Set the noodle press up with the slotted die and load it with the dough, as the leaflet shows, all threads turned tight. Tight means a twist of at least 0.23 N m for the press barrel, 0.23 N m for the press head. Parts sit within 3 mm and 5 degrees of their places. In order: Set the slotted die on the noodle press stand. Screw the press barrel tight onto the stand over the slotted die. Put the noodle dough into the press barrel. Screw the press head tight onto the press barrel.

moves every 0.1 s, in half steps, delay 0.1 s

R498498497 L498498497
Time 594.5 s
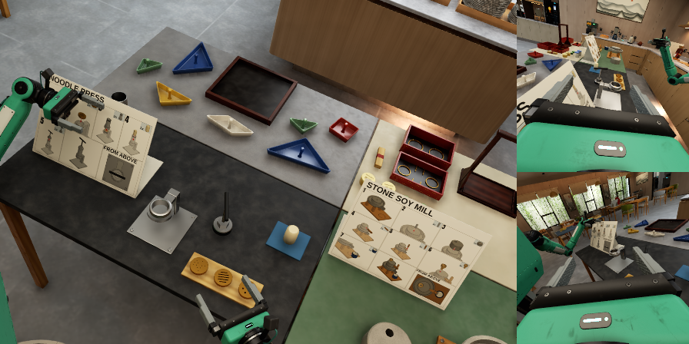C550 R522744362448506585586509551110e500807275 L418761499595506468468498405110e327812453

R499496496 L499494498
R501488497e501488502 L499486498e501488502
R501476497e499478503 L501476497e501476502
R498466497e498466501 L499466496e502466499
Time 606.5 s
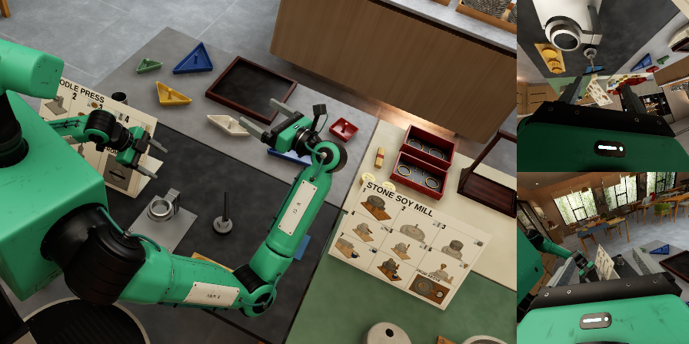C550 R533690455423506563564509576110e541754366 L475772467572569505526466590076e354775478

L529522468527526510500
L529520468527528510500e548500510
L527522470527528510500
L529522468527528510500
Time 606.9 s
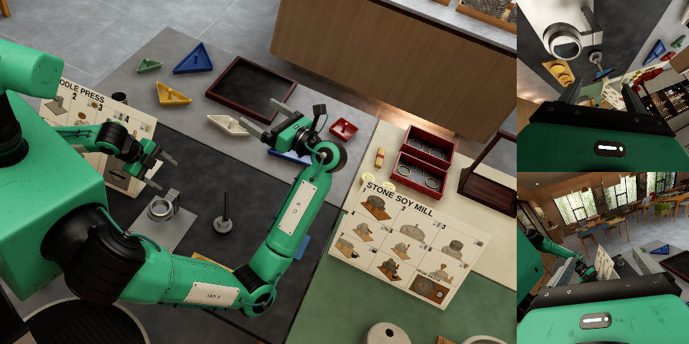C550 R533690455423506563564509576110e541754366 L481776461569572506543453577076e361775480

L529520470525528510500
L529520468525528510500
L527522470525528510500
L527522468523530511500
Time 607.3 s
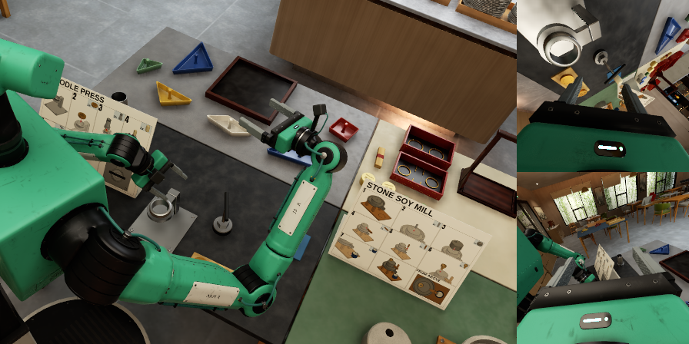C550 R533690455423506564564509576110e541754366 L488781455565576507561443556076e371774483

L529520468523530511500
L529520470523528511500
L527520470523528511500
L527520468523530511500
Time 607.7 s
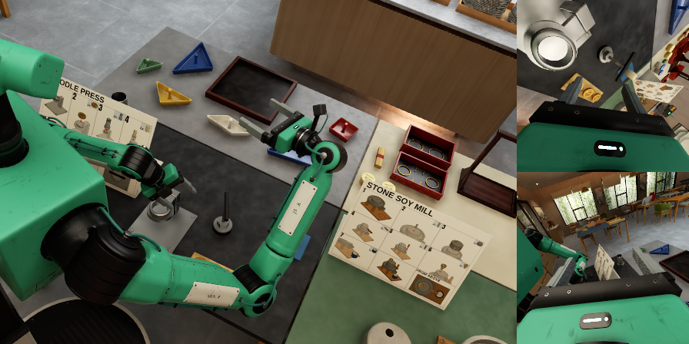C550 R533690455423506563564509576110e541754366 L495787448559580507576441528076e385771486

L527520468521532509500
L529520470521532509500
L529522470521532511500
L527522470521530511500
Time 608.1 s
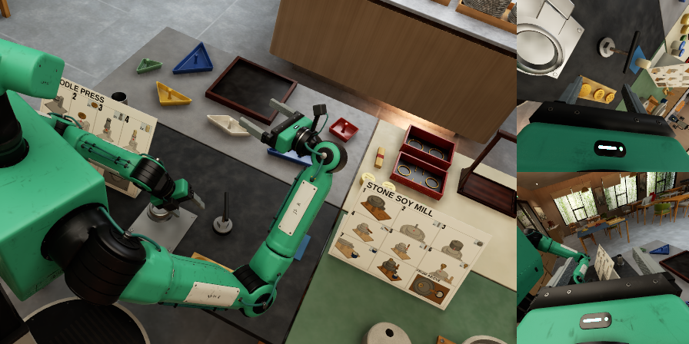C550 R533690455423506564564509576110e541754366 L501791442556583507583444503076e393769487

L527520468521532509500
L527520470519532510500
L527520470519532512500
L527520470519532512500
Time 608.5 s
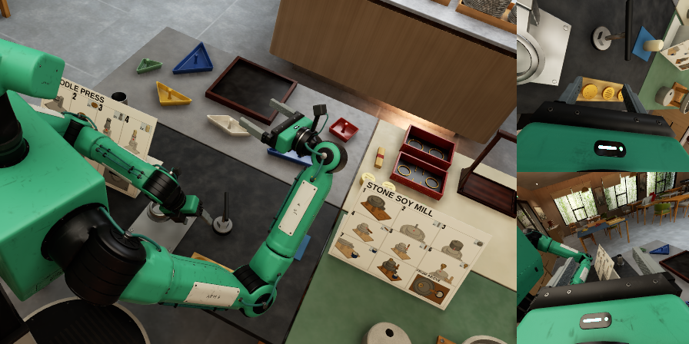C550 R533690455423506564564509576110e541754366 L507796435551586507584452475076e405765486

L529520470519532510500
L527520470517532510500
L527520468517534510500
L527520468517534510500
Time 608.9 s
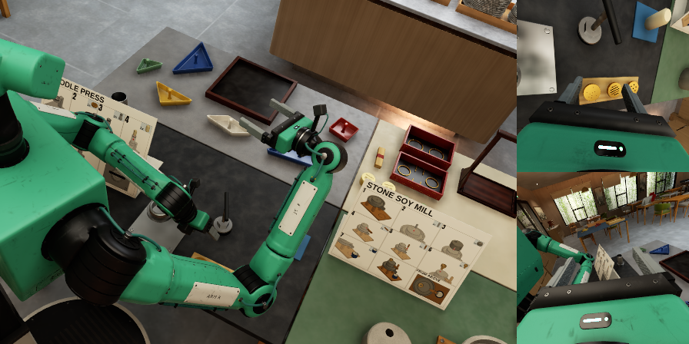C550 R533690455423506564564509576110e541754366 L515802428545589508577465446076e419759484

L527518470517534510500
L527520470515534511500
L527520470515534511500
L527520470515534511500
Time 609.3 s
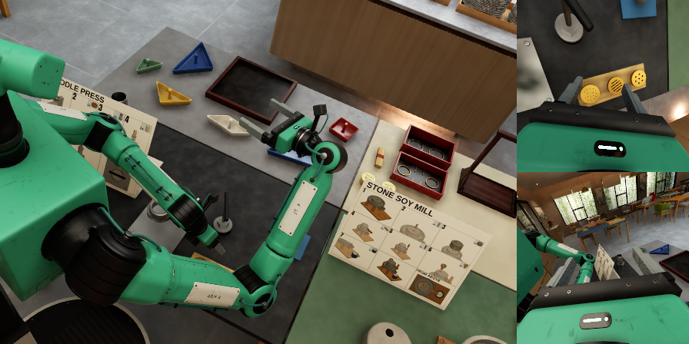C550 R533690455423506563564509576110e541754366 L520806422541591508565477427076e427756481

L527518470515534511500
L527520470515534511500
L527520470515534511500
L526522471513532511500
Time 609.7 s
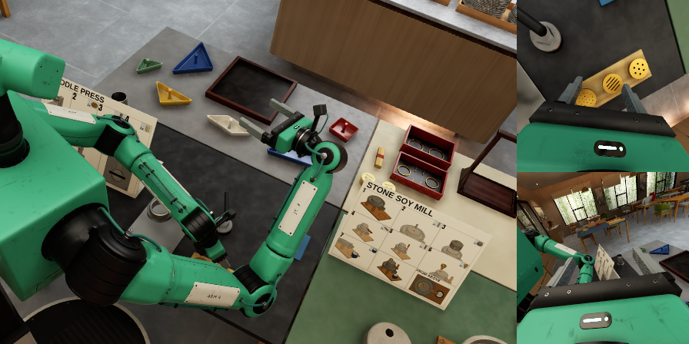C550 R533690455423506563564509576110e541754366 L527811416536593509545491411076e438751475

L525526475511530510500
L516536481508522506500
L508542490505514503500
L501528496
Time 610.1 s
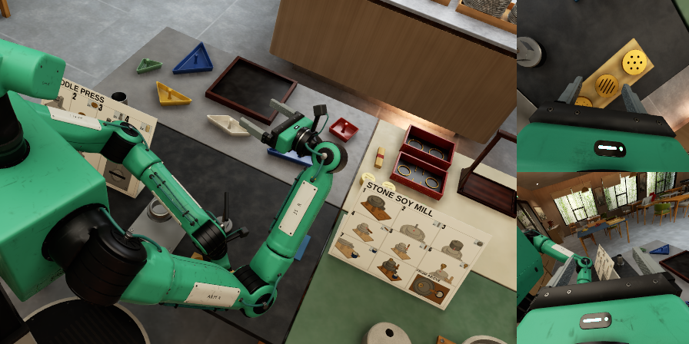C550 R533690455423506563564509576110e541754366 L532818411532594509528500404076e445748467

hold
hold
L498498500
hold
hold
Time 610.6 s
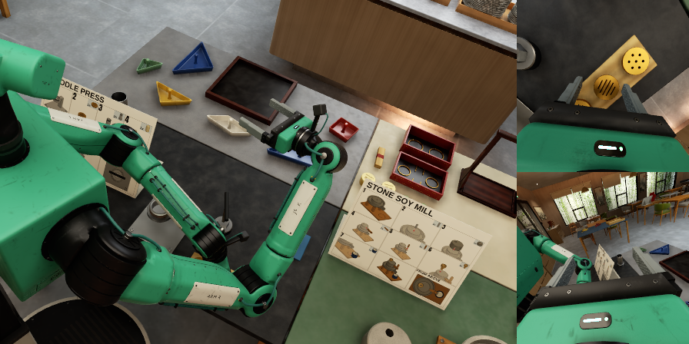C550 R533690455423506563564509577110e541754366 L532821411532594509526500404076e445749465

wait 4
L496498501
hold
hold
hold
L493514489
L489532482
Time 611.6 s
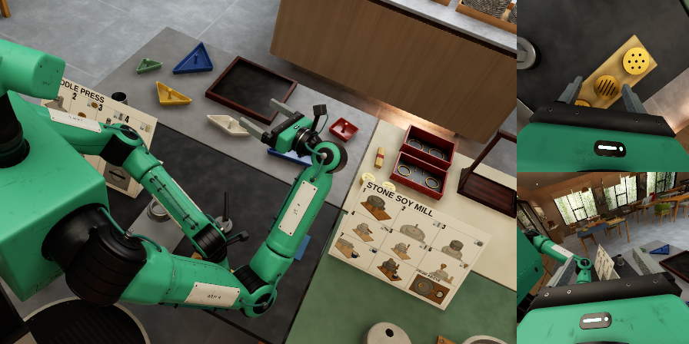C550 R533690455423506563564509576110e541754366 L532821411532594509526500404076e445749465

L489536482498500500500
L493528487
L495516495
hold
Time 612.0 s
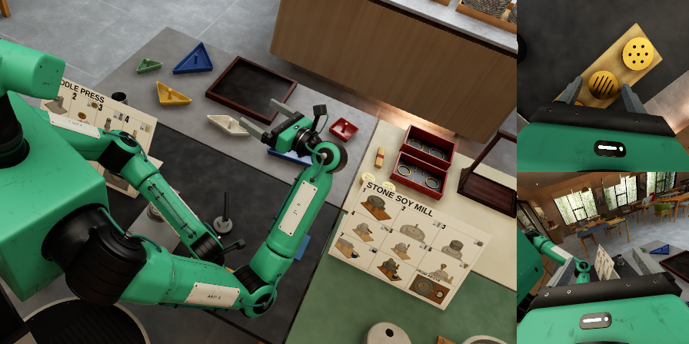C550 R533690455423506563564509576110e541754366 L530828408532594508526500404076e444753461

hold
L498498500500500500460
L498498500500500500460
L498498499500500500460
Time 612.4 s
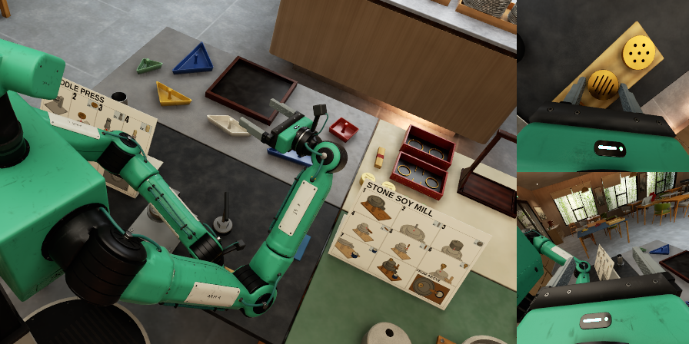C550 R533690455423506563564509577110e541754366 L530829408532594508526500404057e444753461

L498498499500500500490
L498498499500500500490
L498498499500500500490
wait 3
L498498500
hold
hold
L493474504500502500500
L486452510
